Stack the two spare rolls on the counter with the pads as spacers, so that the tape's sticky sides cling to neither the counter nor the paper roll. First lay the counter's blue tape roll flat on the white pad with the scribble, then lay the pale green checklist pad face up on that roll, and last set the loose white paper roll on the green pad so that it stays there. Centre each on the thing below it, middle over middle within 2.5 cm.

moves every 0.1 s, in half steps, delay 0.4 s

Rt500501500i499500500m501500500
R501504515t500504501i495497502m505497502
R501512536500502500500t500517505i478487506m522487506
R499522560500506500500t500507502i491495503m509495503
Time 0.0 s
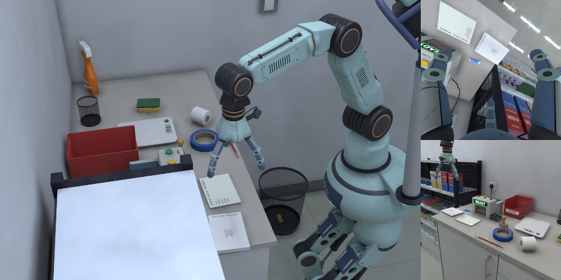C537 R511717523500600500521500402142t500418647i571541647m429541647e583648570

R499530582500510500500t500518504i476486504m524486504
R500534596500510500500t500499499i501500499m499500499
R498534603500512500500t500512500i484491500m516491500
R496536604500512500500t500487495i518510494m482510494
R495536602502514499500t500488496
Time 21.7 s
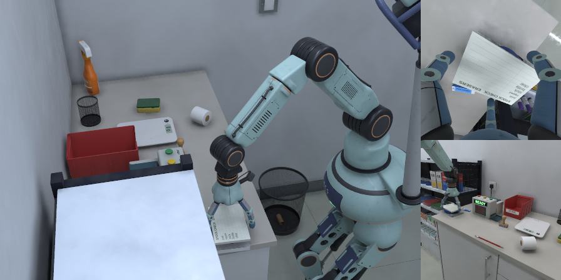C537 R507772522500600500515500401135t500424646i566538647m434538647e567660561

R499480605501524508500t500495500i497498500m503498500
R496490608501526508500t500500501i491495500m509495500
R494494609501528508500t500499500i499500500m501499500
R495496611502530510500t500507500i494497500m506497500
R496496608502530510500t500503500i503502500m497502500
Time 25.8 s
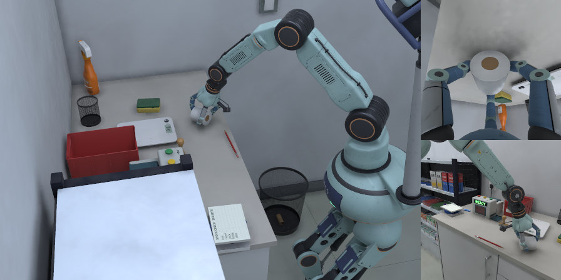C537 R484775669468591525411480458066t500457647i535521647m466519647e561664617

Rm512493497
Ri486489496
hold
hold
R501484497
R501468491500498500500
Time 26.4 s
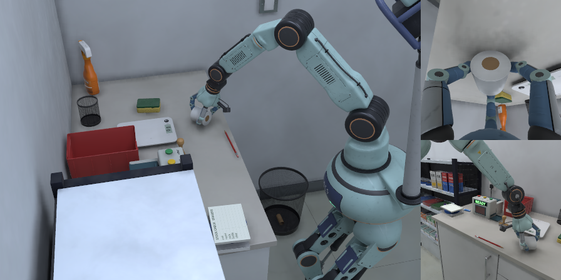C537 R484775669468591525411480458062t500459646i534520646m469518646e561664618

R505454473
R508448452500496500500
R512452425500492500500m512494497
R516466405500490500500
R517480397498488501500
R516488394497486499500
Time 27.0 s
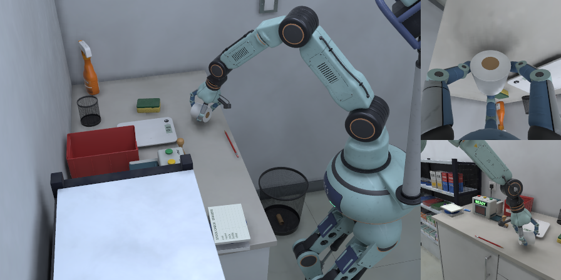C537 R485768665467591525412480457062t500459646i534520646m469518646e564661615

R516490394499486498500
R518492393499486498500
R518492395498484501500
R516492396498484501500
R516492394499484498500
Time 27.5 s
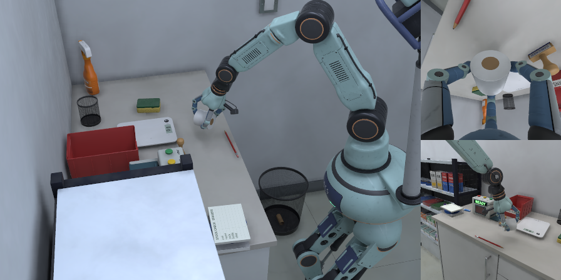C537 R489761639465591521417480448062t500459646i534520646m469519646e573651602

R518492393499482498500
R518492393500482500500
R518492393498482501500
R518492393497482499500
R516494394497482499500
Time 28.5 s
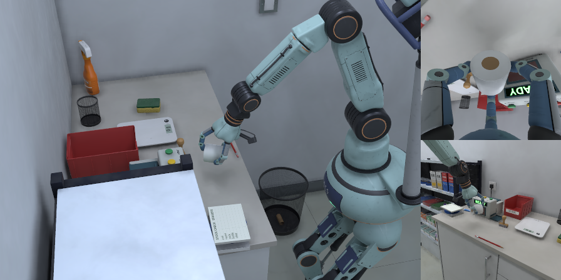C537 R498757581460591509437480425062t500459646i535520646m469519646e587643586

R516494394500484500500
R516494394498486501500i486489496m511495497
R516494396497486499500
R516498396497488499500
R517504402500490500500
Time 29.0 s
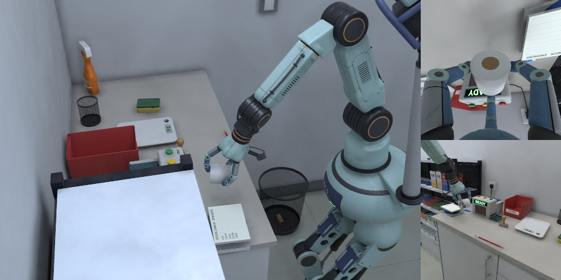C537 R503755549459591503450480416062t500459646i535520646m469519646e588644578

R513510420500492500500
R510518441
R505520468
R503518486498498501500
R501510497
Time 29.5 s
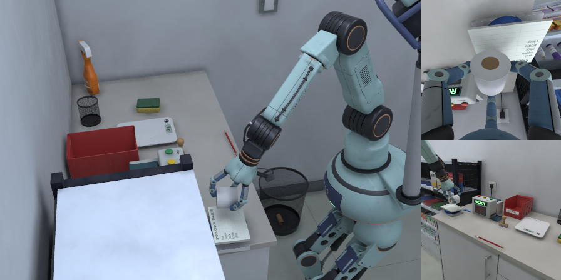C537 R506755525459591499458480411062t500459646i535520646m470519646e586646571

hold
hold
R500512500
R500526500
R498526501
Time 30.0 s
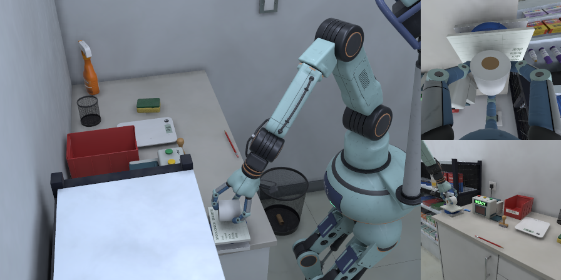C537 R507759518459591498460480411062t500459646i535520646m470519646e583649566

R500518500i486490496m510494498
R500508500
Ri485490496
hold
hold
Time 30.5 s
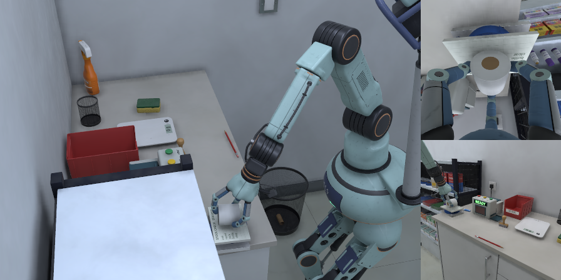C537 R507763518459591498460480411062t500459646i535520646m470519646e581650564

Rt500506499i492494498m505497499
R500500500t500500501i500499500m500500501
Rt500498500i502501500m498501500
Rt500496500i504502500m497502500
Rt500490499i509505500m488507499
Rt500484500i514507500m484509500
Rt500489500i511505500m487507500
R500496500t500495500
R500484500
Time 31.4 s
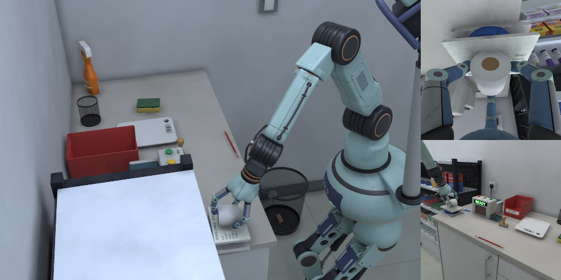C537 R507764518459591498460480411068t500456647i537522646m466520647e581650564

R503466501
R506446504m499500500
R511432507
R516418509
R522414513
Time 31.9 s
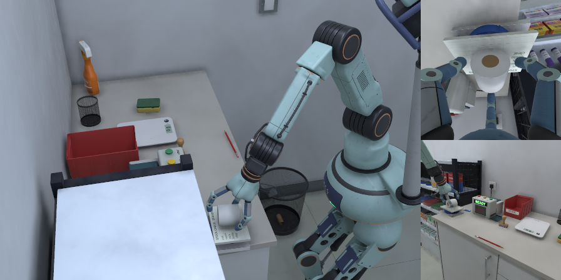C537 R507761518459591498460480411096t500444646i548528646m452528647e582650565

R525422516
R525432516
R519450512
R514466508
R506484504
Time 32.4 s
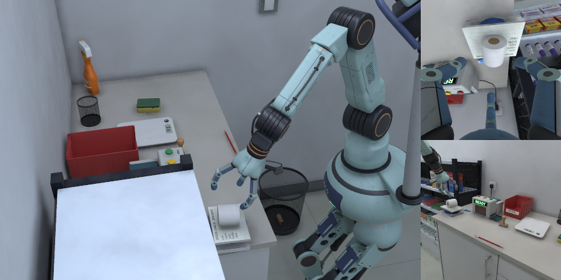C537 R512741521459591497460479411096t500444646i549528646m452528647e592643573

hold
R500500500
hold
hold
hold
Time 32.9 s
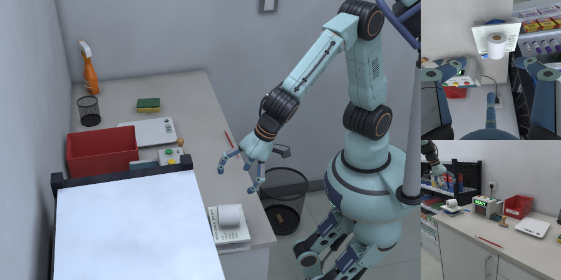C537 R516731523459591498460479411096t500444646i549528646m452528647e599640579

hold
hold
hold
hold
hold
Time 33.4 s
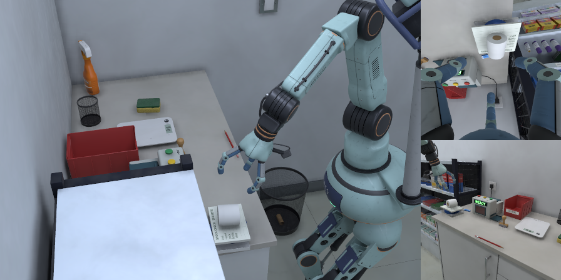C537 R516731523459591498460480411096t500444646i549528646m452528647e599640579

hold
hold
hold
hold
hold
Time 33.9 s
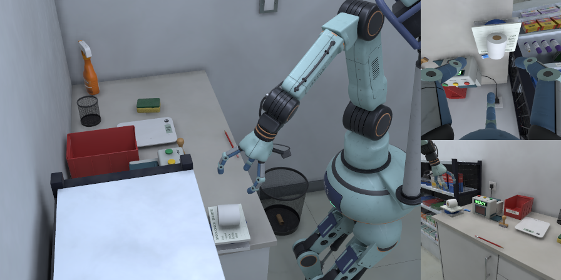C537 R516731523459591498460480411096t500444646i549528646m452528647e599640579

done
